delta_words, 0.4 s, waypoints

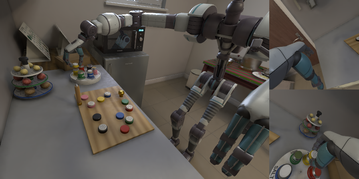R -377 373 869, 0 100 0, -88 0 -48, 36, tips 21 29 153, 29 86 154, 6 85 154. L 246 232 186, 0 100 0, 79 0 62, 119, tips 22 14 152, 30 -130 154, 6 -130 154. Base. Camera 1311, 5 53 85, 100 -10 0

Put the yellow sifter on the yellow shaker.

R right 1 down 3 near 1 tipaway 0 close 15t500504499i500497500m500498499 L right 0 B500500500
